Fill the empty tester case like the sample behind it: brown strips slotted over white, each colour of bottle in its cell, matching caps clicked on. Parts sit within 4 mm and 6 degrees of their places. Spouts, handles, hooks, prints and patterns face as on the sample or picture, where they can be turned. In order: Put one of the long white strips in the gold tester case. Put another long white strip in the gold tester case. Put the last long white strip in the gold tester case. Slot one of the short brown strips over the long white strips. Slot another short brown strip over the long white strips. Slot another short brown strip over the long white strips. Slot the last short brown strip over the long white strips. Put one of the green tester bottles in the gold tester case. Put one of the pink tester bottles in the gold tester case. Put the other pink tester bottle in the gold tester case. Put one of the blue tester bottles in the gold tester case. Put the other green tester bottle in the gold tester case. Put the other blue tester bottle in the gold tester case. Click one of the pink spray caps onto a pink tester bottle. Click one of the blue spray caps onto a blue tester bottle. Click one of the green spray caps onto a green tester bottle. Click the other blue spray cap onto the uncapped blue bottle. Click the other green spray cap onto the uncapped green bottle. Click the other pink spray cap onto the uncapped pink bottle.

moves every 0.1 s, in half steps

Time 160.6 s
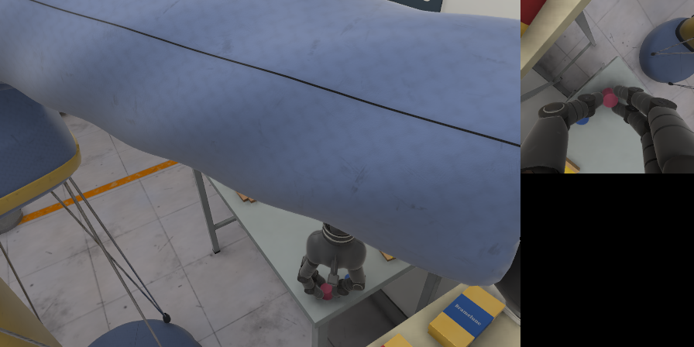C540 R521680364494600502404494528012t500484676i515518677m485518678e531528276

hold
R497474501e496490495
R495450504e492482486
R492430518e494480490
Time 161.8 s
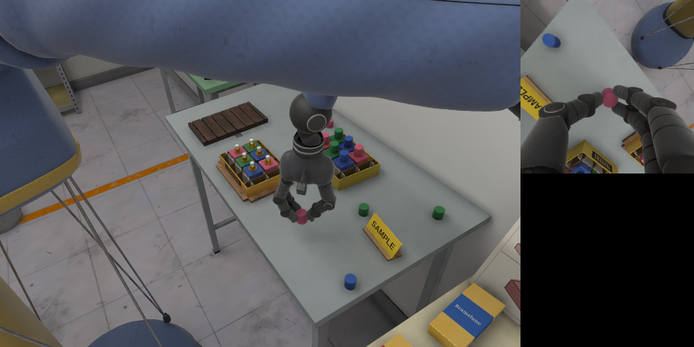C540 R510659403494600502404494528012t500483676i515518677m485518678e545525308

R464494601
R466494602e522508613
R468496603e517506614
R467494605e511506611
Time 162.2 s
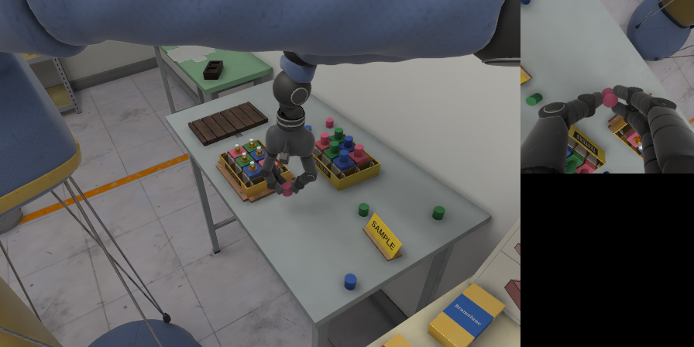C540 R503658427494600501404494528012t500483676i515518678m485518678e551527335

R466494602
R466492602
R467494601
R469494597e491506598
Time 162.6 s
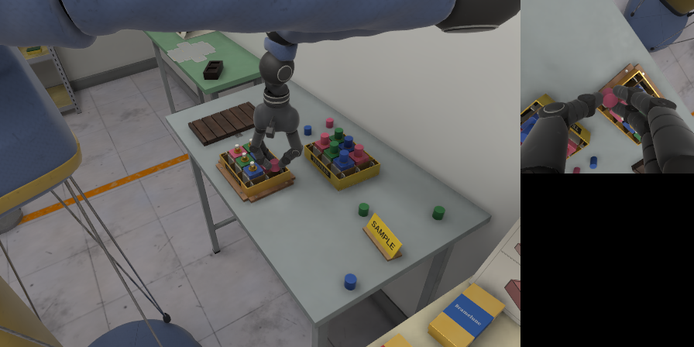C540 R496657450494600501404494528012t500483676i515518678m485518678e551529361

R470496586e489500590
R477496567e490504563
R484496546
R492494523
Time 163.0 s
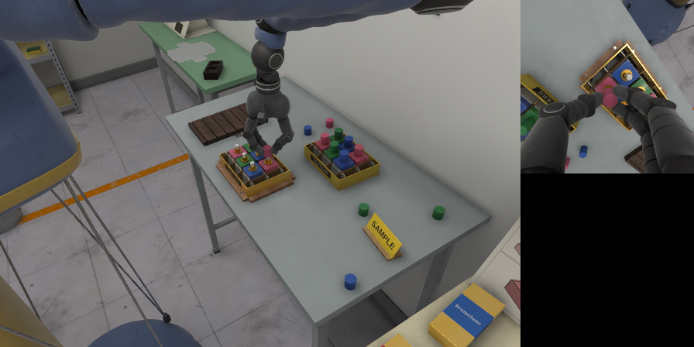C540 R492657463494600502404494528012t500483676i515518678m485518678e549529377

hold
hold
R496498500
hold
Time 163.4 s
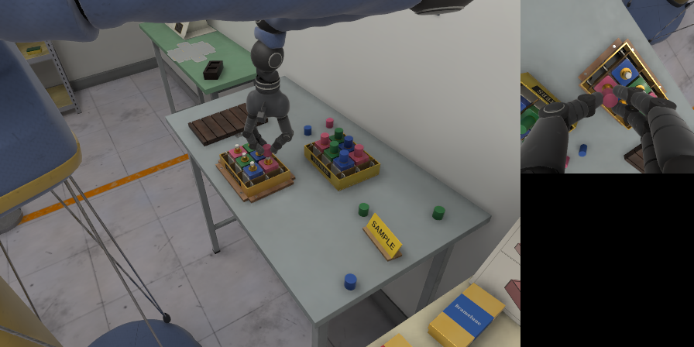C540 R492657463494600502404494528012t500483676i515518678m485518678e548529378

hold
R497502501
R496506503
R497510501
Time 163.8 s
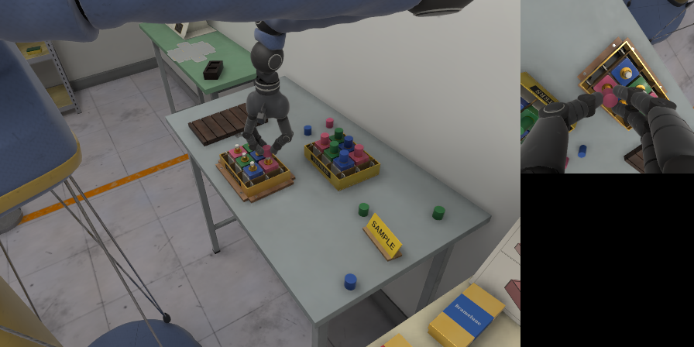C540 R492658464494600502404494528012t500483676i515518678m485518678e548530378

R497514501
R497516501
R497514501
R497514501
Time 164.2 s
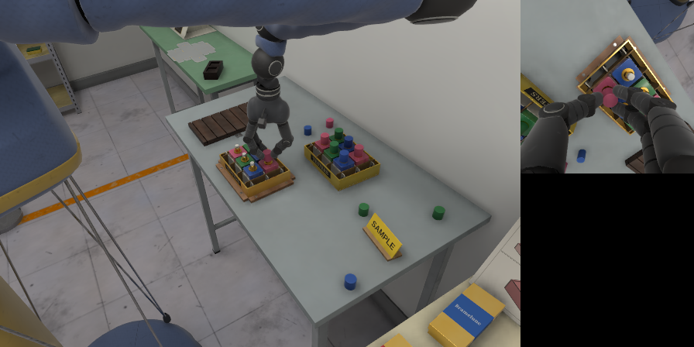C540 R492662464494600502404494528012t500483676i515518678m485518678e548532378

R498514499
R498512499
R497510501
R496514500t500518492i500486494m500482493
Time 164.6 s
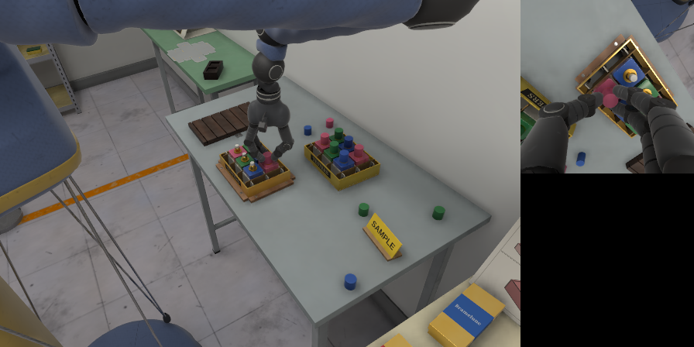C540 R492664464494600502404494528011t500484676i515518677m485518678e548534378

R496518500t500520491i500484494m500480492
R497520501t500524488i500483493m500480492
R496524500t500523489
R496526500i500483494
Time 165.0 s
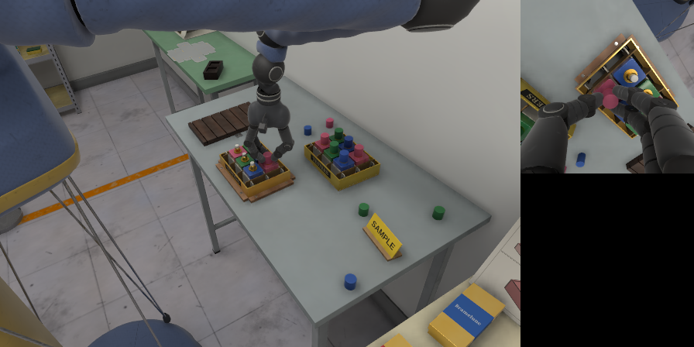C540 R492665464494600502404494528010t500484675i515517676m485517677e548535378

R496526500
hold
hold
R496512500t500512496i500491498m500490497e499500506
R496502500t500500501i500499500m500499500e500494504
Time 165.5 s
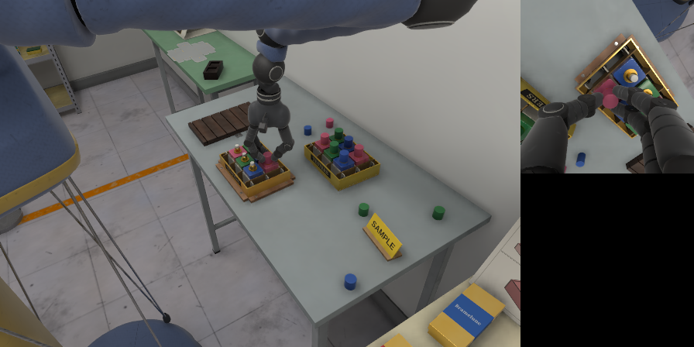C540 R492665464494600502404494528011t500484675i515518676m485517677e548534379

R496500500t500499500i500501500m500501500e499500502
R494500499t500498500i500502500m500502500e498506499
R491500500t500497499i500503499m500503499
R490498501500500500500t500492500i500508500m500507500
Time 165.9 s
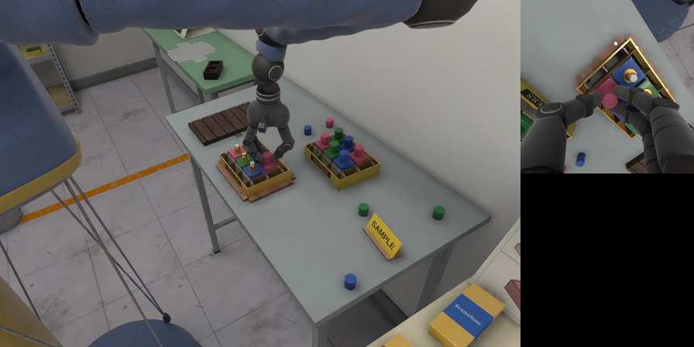C540 R492665464494600502404494528017t500480675i515520676m485520677e548534379

Rt500490500i500511501m500509500
R496498500t500490501i500508502m500506501
Rt500495501i500502502
Rt500499501i500499501
hold
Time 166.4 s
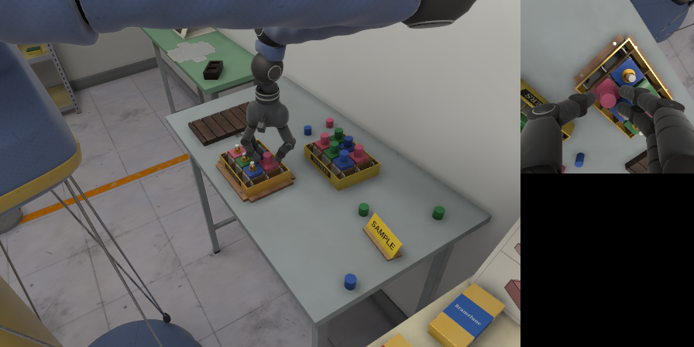C540 R492665464494600502404494528034t500470677i515528678m485527678e547534379

hold
R497476501t500493500i500508500m500508500
R498456503
R506456515
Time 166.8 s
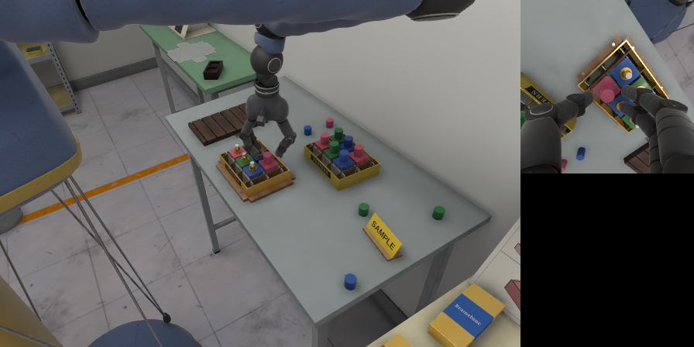C540 R492659465494600502404494528046t500465677i515534678m485533678e548532379

R518468530
R532484554e494486531
R544500573e489494544
R550510583e485506551
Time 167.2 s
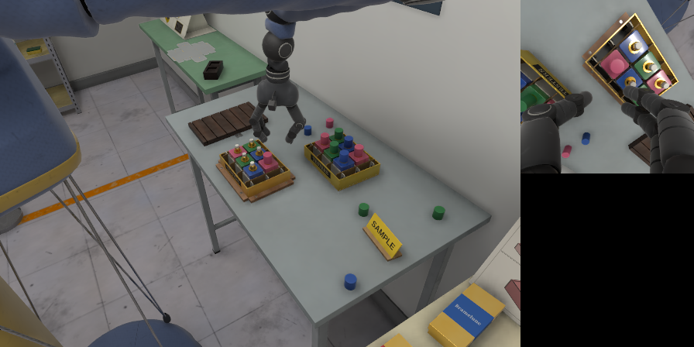C540 R500657478494600501404494528049t500464677i515535678m485535678e547528385

R553518586e483510555
R553522586e480514562
R553518586501500498500e477514563
R551520585e473516565
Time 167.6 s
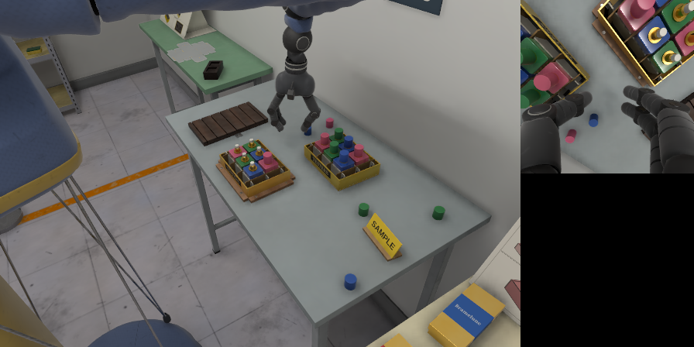C540 R513662497493600501404493528049t500464677i515535678m485535678e542530399

R552522584e469520568
R549520580e468518567
R544518573
R534514555
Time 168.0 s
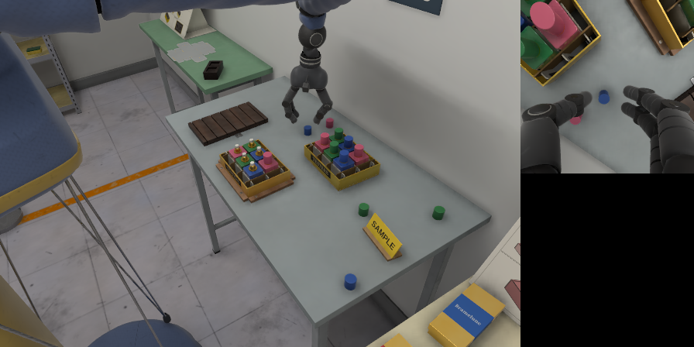C540 R524667514493600501404493528049t500464677i515535678m485535678e535534414

R523508538
R510502519
hold
hold
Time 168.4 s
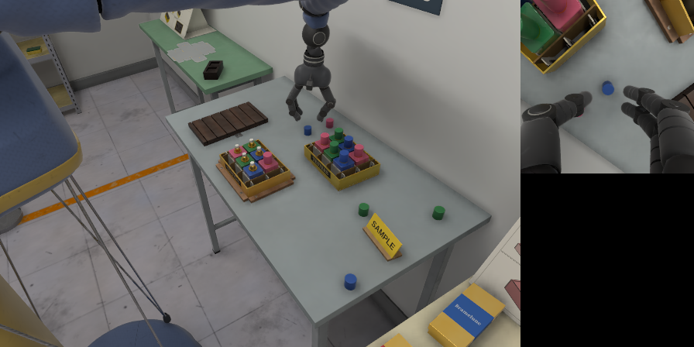C540 R526667518494600501404494528049t500464677i515535678m485535678e533535418

R498514499t500504500i500496500m500496500
R498532499t500505500i500495500m500495500
R497538498t500505500i500495500
R496532500t500505500i500495500m500495500
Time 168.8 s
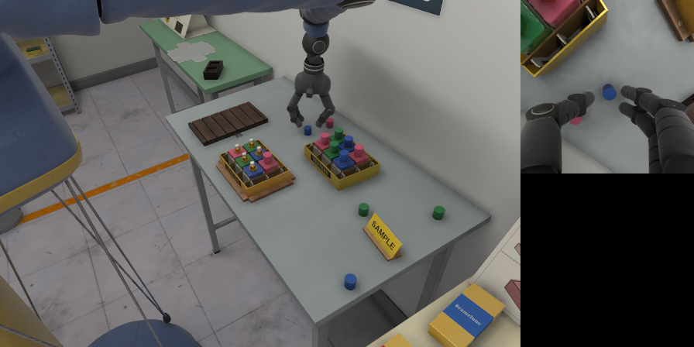C540 R527674518494600502404494528039t500469677i515531678m485531678e531539419

R497526501t500505500i500495500m500495500
R497520498t500505500i500495500m500495500
R497516498t500505500i500495500m500495500
R497512501t500505500i500495500m500495500
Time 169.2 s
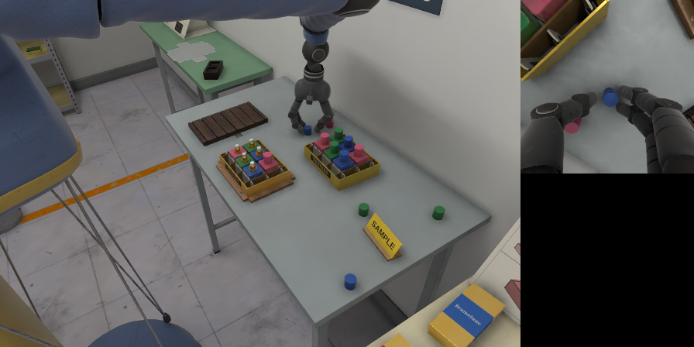C540 R527679518494600502404494528028t500475677i515525678m485525678e530542420

Rt500505500i500495500m500495500
Rt500505500i500495500m500495500
Rt500505500i500495500m500495500
Rt500505500i500495500m500495500
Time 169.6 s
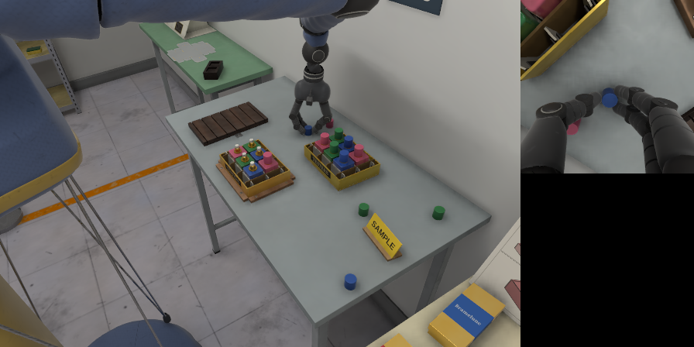C540 R527680518494600502404494528017t500480677i515520678m485519678e530543420

Rt500501500i500499500m500495500
Rt500499500m500495500
R498494499t500506497i500495498m500496498
R497476498t500516494i500488496m500491496e501486507
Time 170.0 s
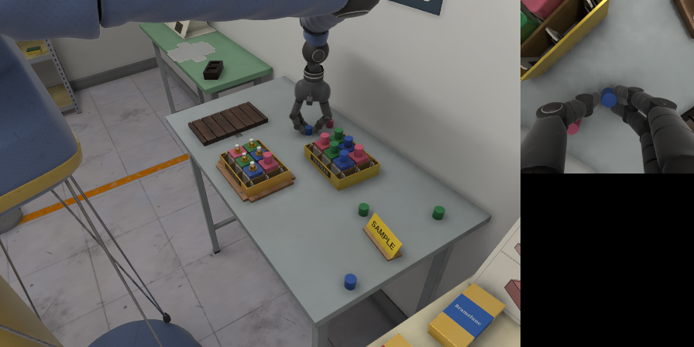C540 R527679518494600502404494528014t500480677i515519678m485516678e530543420

R495454497t500518493i500487496m500491496
R489432491t500517493i500487495m500490496
R479422479t500517493i500486495m500488496
R467424465t500518492i500485494m500487495
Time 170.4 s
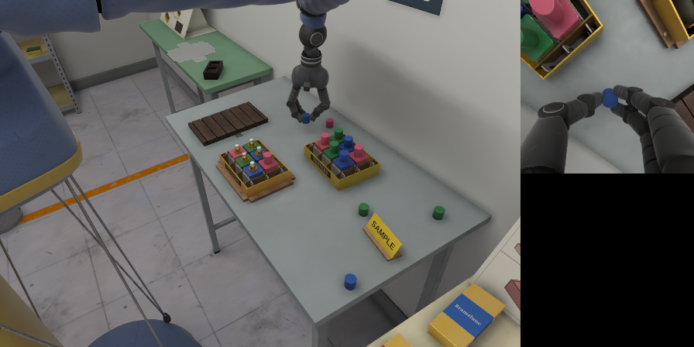C540 R524664515495600502404494528011t500483676i515518678m485516678e534534415

R452438451t500520491i500483494m500486494
R441458438t500522489i500482492m500484493e524478456
R433474431t500523489i500481492m500483493e521484457
R429488426
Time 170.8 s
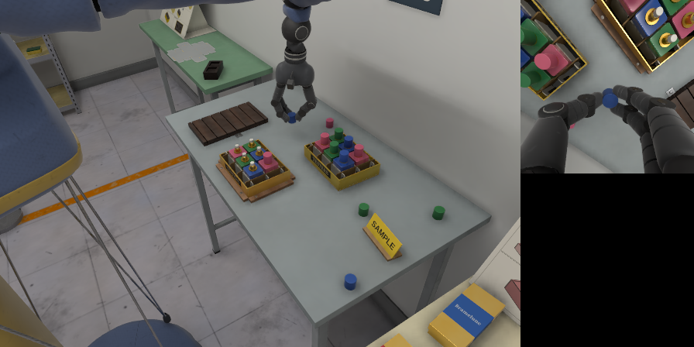C540 R511657501495600502404495528010t500483676i515518678m485516677e540528404

R429496426
R428500424
R429496426
R433498431e509504471
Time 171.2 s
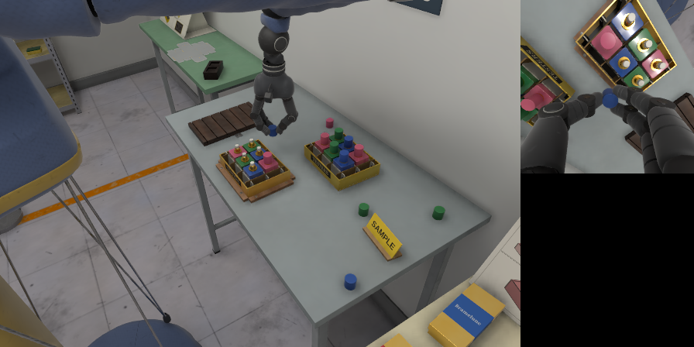C540 R495657484495600502404494528010t500483676i515518678m485516677e544530394

R441500438
R454498452
R467498465
R482500483
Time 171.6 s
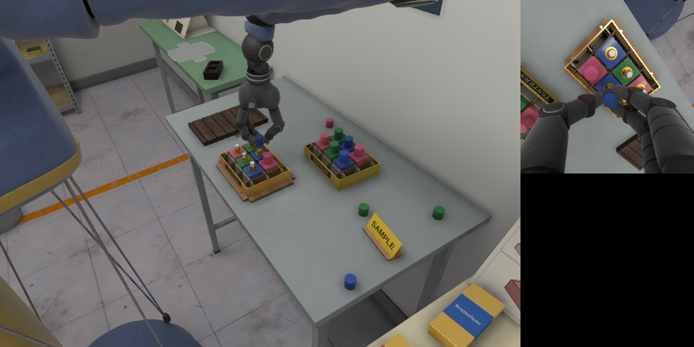C540 R486657474494600502404494528010t500483676i515518678m485516677e545530390

hold
hold
hold
R496500503
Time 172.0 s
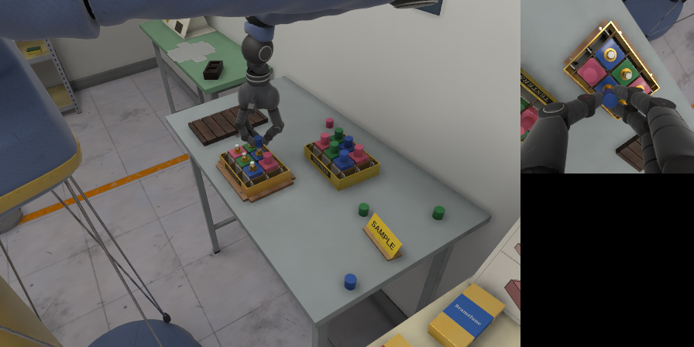C540 R486657474494600502404494528010t500483676i515518678m485516677e545531390

R496504503
R497510501
R497514501
R497514501
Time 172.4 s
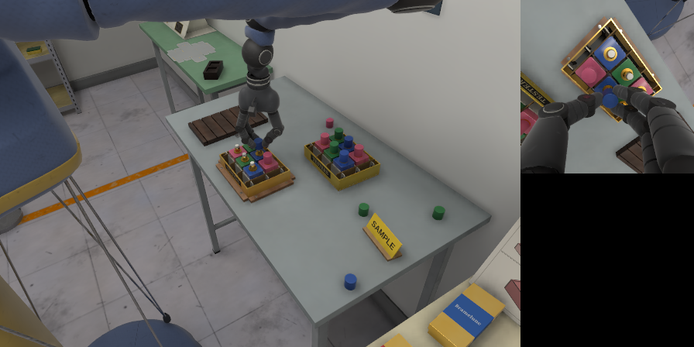C540 R486660475494600501404494528010t500483676i515518678m485516677e545533390

R497514501
R497514501
R497514498
R497512498
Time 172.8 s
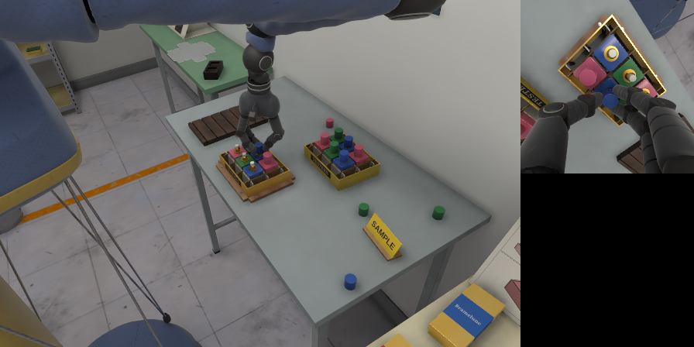C540 R486664475494600501404494528010t500483676i515518678m485516677e544535391

R497512501
R497510501
R497512501
R497518501
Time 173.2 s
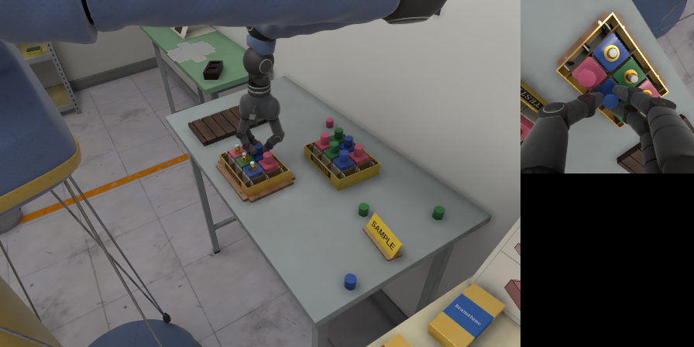C540 R486665475494600502404494528010t500484675i515518677m485516677e544536391

R498518499
R498520499
R496522500
Re498508503
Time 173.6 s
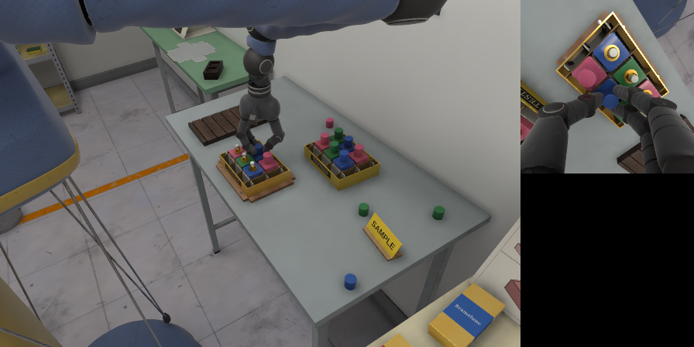C540 R486665475494600502404494528010t500484675i515518677m485515677e544537391

hold
hold
R497508498t500517493i500486496m500487496
R497498498t500506498i500495499m500496499
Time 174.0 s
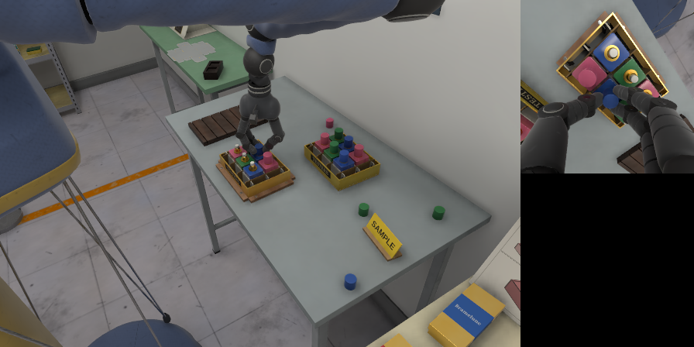C540 R486665475494600502404494528010t500484675i515518677m485516677e544536391

R496496500t500499500i500501500m500501500
Rt500498500i500502500m500502500
R493496501t500497499i500503499m500502499
R491494500t500496500i500504500m500503500
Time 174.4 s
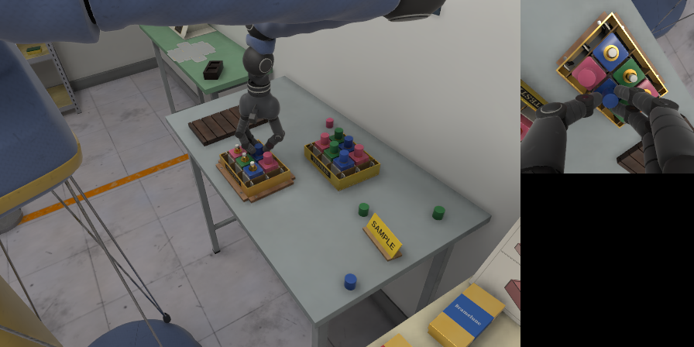C540 R486665475494600502404494528016t500481675i515521677m485518677e544536391

Rt500491500i500508500m500509500
Rt500490501i500508501m500509501
R497498501t500493501i500504501m500506501
Rt500498501
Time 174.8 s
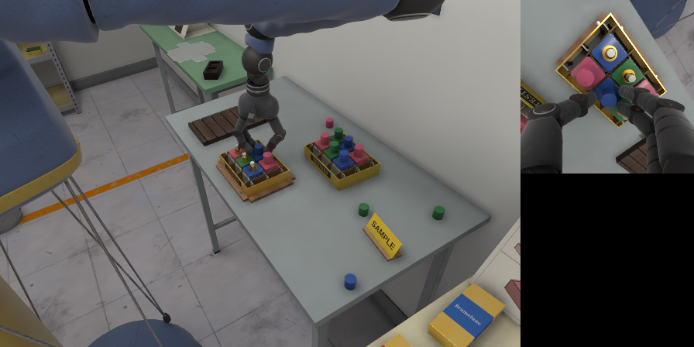C540 R486665475494600502404494528033t500471676i515528678m485526678e544535391

R497494501t500495500i500504500m500506500
R497476501t500493500i500507500m500508500
R501458498t500493500
R517454489
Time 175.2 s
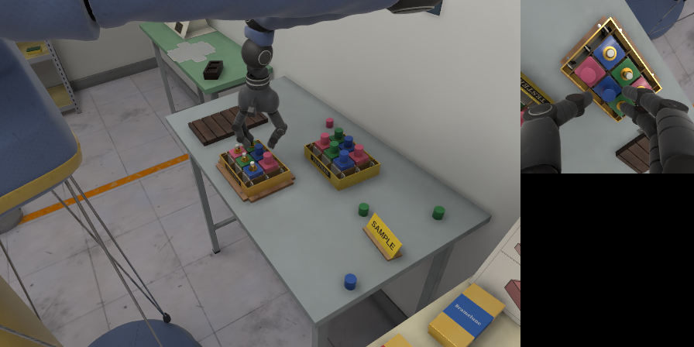C540 R486659475494600502404494528046t500465676i515534678m485534678e545533390

R539460476500502500500m500502500
R565476465500506500500e519472437
R583490457500506500500
R591500452500506500500
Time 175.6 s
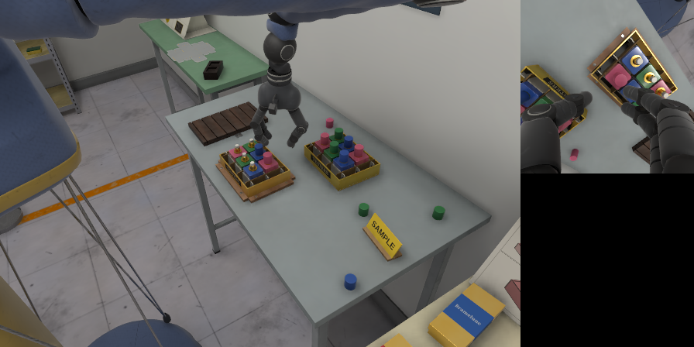C540 R502654466494600502405494531048t500464676i515535678m485535678e549527377

R592506450500506500500
R592506453498506499500
R592506453499506497500e507494433
R591508452501506498500e506492432
